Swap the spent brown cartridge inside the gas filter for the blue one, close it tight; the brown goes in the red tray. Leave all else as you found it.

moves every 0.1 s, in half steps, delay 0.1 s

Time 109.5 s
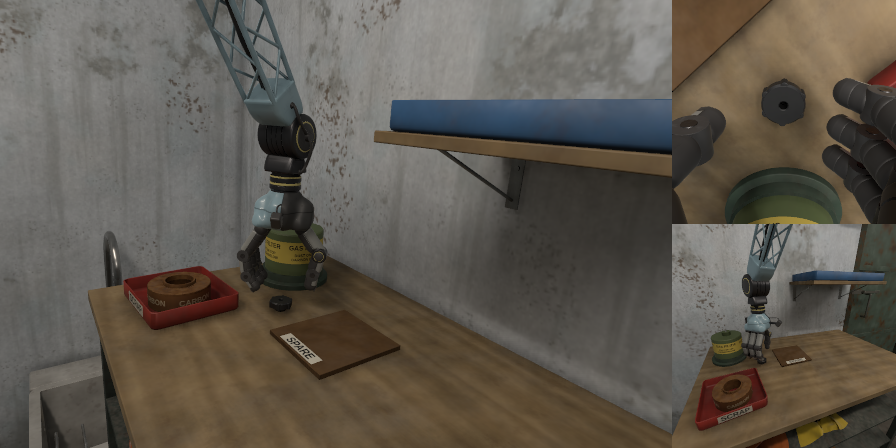C514 R478580444500600500400500509079t500442676i530544678m500544678r470546678e434425380

Rt500510500
Rt500500499i500499500m500499500r500500501
Rt500507500i500495500m500495500r500495500
Rt500501500i500499500m500499500r500499500
Rt500505500
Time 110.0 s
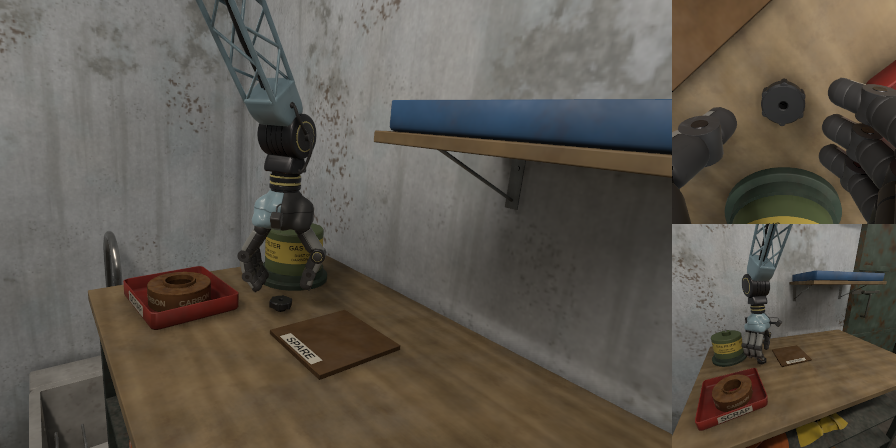C514 R478580444500600500400500509065t500452676i530540678m500540678r470541678e434425380

R500502500t500503500i500500499m500500499r500499500
R502524501t500501500i500501500m500501500r500501500
R503550502t500503500m500501500
R503562500
R503550500
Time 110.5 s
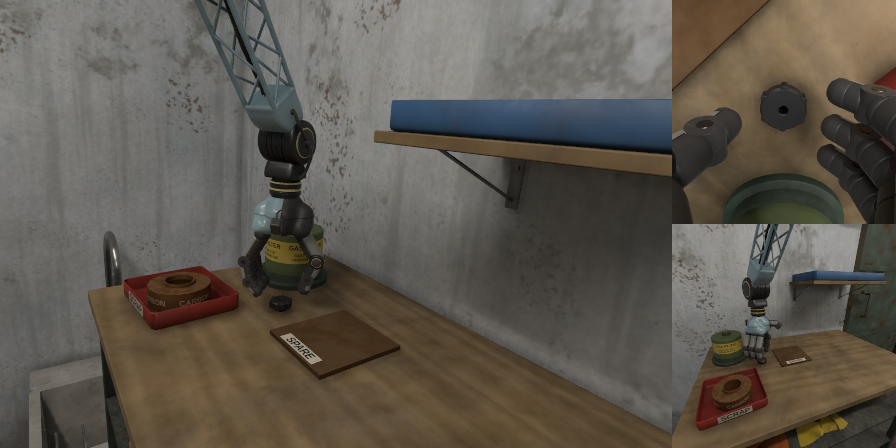C514 R478584444500600500400500509064t500454676i530541678m500541678r470541678e436428382

R500528497
R500512500
hold
hold
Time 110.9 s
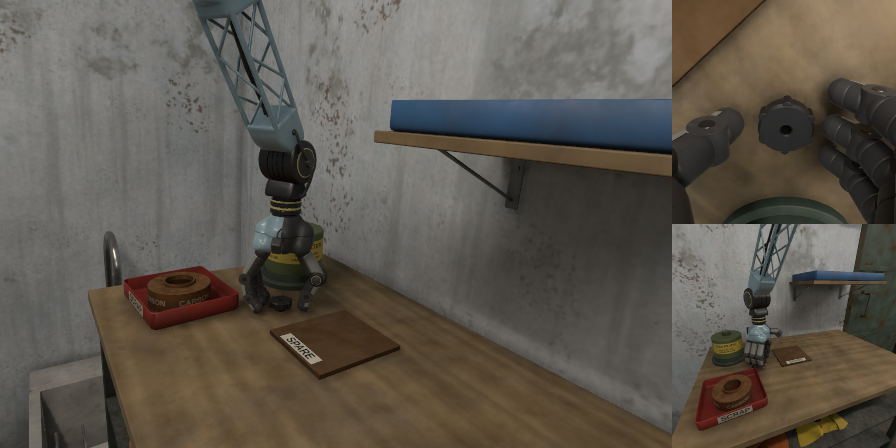C514 R478592444500600500400500509062t500456676i530541678m500541678r470542678e438433384

hold
Rt500503500i500497500m500498500r500497500
Rt500506500i500494500m500494500r500494500
Rt500509500i500491500m500491500r500490500
Rt500511500i500489500m500489500r500489500
Rt500502500i500499500m500499500r500499500
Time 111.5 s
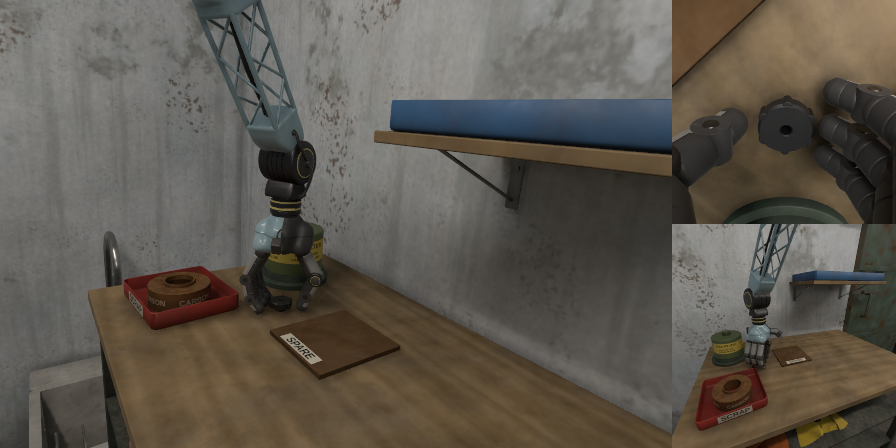C514 R478592444500600500400500509050t500462676i530535678m500535678r470535678e438433384

Rt500510498i500495499m500495499r500495499
Rt500520494i500490498m500490498r500490498
Rt500530489i500483496m500484496r500483496
Rt500525491m500483496
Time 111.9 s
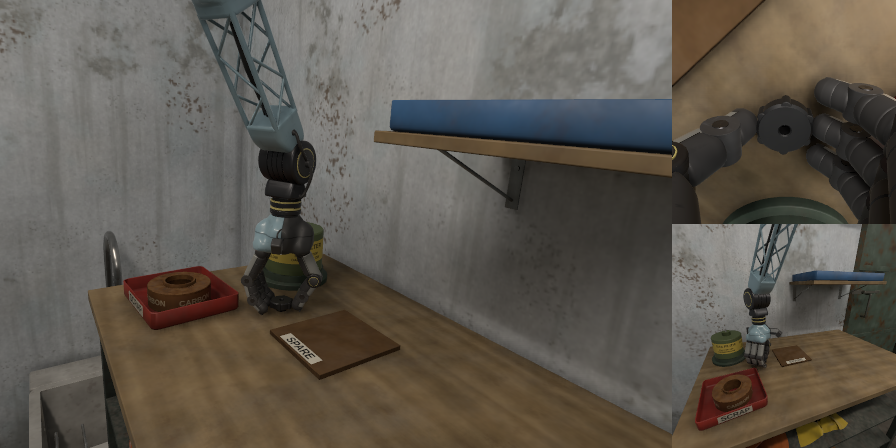C514 R478592444500600500400500509040t500469675i530529677m500532678r470529677e438433384

Rt500520493i500491498m500477494r500491498
R500488500t500514496m500477495r500497500
R500462500500496500500t500510498i500499501m500479496r500501501
R500430500500490500500t500507499i500501501m500481497r500503502
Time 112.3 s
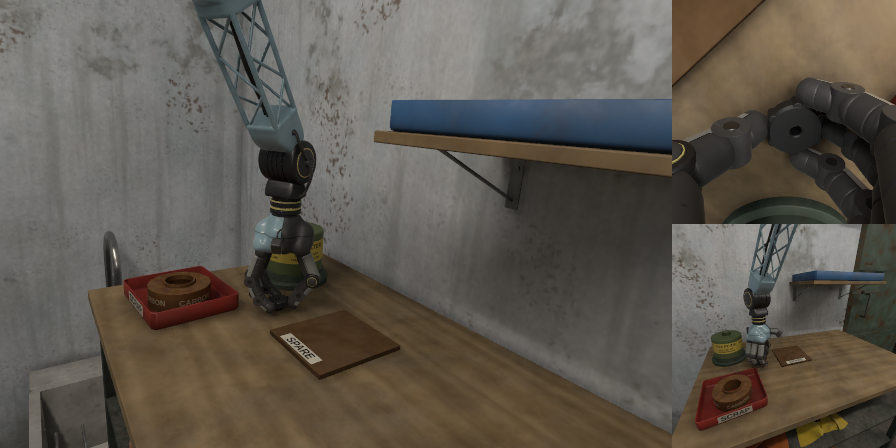C514 R478590444500600500400500508038t500476673i530517675m500537679r470517675e437431383

R500400500500482500500t500504499i500504501m500484497r500505501e476440468
R501384506500478500500t500501500i500506502m500486497r500506502
R501380520500476500500t500499500i500506501m500488497r500506501
R502390538499476502500t500499500i500505501
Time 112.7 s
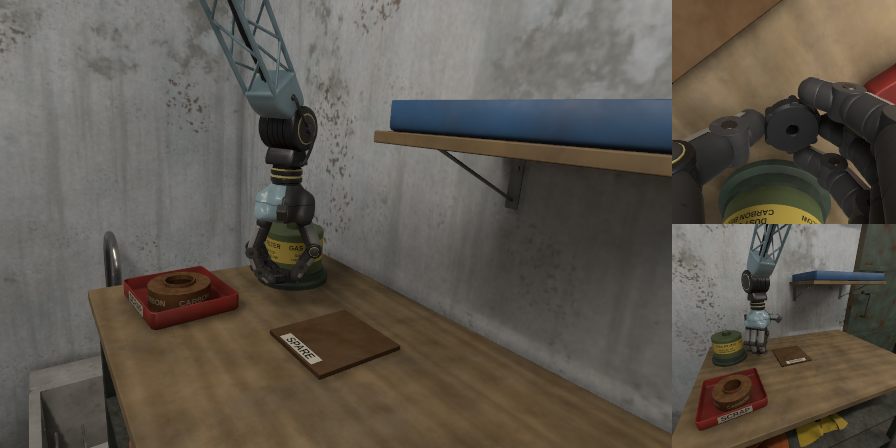C514 R478570445501600500400501496039t500472675i530521677m500535679r470522677e432419376

R504404564499476502500r500503501
R504424588499476502500t500503499m500489497r500501500
R502450607500474500500t500508498i500499500m500489498r500499500
R504472616500474500500t500512497i500497499m500488497r500496499
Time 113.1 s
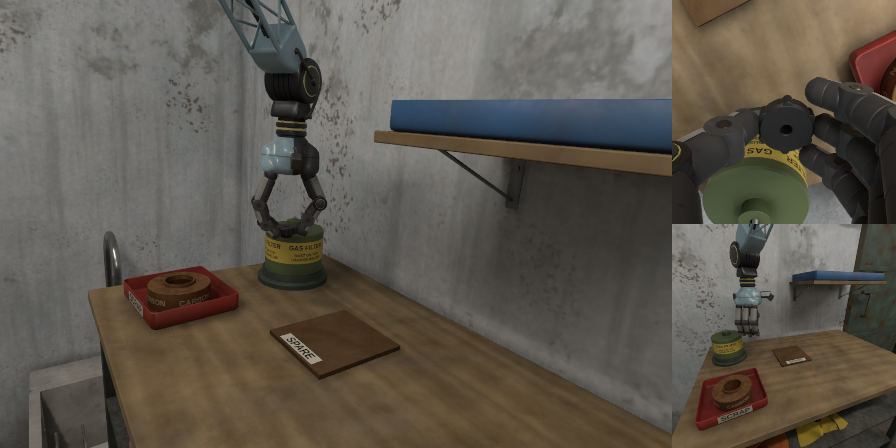C514 R479554456500600500402500481040t500469676i530524677m500532678r470525678e430417376

R505488621500476500500t500513497i500496499m500488497
R504494618500478500500t500511497
R502498607503478500500t500509498i500499500m500488498r500499500
R501498584503482500500t500506498i500501500m500489497r500501500
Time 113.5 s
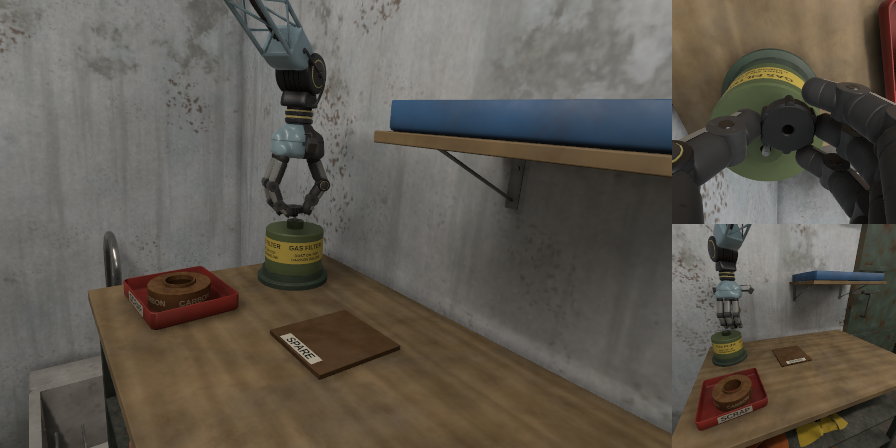C514 R480549482499600499407499463039t500471676i530521676m500533678r470521677e431432392

R502498546t500505499i500502501m500489498r500502501
Rt500503499i500503501m500490498
R500500500501500498500r500502500
Rt500503499r500502500
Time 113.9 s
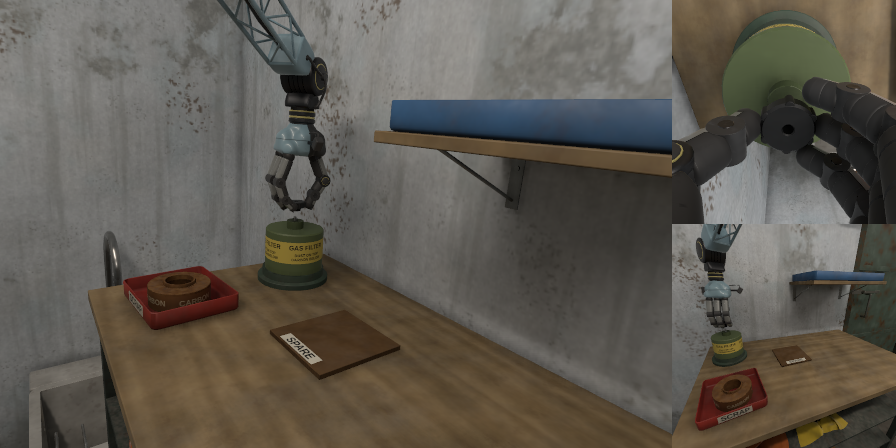C514 R480549491500600500409500458040t500470676i530523677m500533679r470523677e431436396

Rm500490498
R501508498t500506499m500489498
R503518495t500508498i500499500m500489497r500499500
R502526497
